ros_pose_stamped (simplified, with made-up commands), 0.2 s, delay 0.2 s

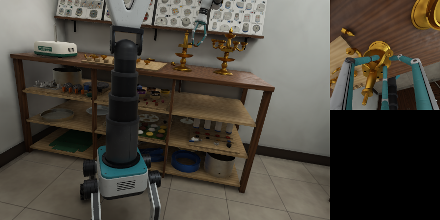R 460 -592 994, -6 18 -98, -100 -3 5, 33, tips 0 -27 199, 18 10 199, -18 11 199. Base. Camera -947 172 1016, 87 -36 -33, -35 -93 10
pose: {position: {x: 0.4602, y: -0.5918, z: 0.9939}, orientation: {x: -0.713, y: 0.695, z: 0.084, w: 0.044}}
gripper: {position: 0.0330}
thumb: {thumb_x: 0.0000, thumb_y: -0.0267, thumb_z: 0.1993}
index: {index_x: 0.0182, index_y: 0.0101, index_z: 0.1993}
middle: {middle_x: -0.0183, middle_y: 0.0108, middle_z: 0.1993}
base: {forward: 0.0000, left: 0.0000, turn_left: 0.000}

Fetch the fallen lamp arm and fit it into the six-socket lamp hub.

pose: {position: {x: 0.4602, y: -0.5932, z: 0.9993}, orientation: {x: -0.713, y: 0.695, z: 0.084, w: 0.044}}
gripper: {position: 0.0322}
thumb: {thumb_x: 0.0000, thumb_y: -0.0231, thumb_z: 0.1993}
index: {index_x: 0.0192, index_y: 0.0109, index_z: 0.1994}
middle: {middle_x: -0.0190, middle_y: 0.0108, middle_z: 0.1989}
base: {forward: 0.0000, left: -0.0002, turn_left: 0.000}
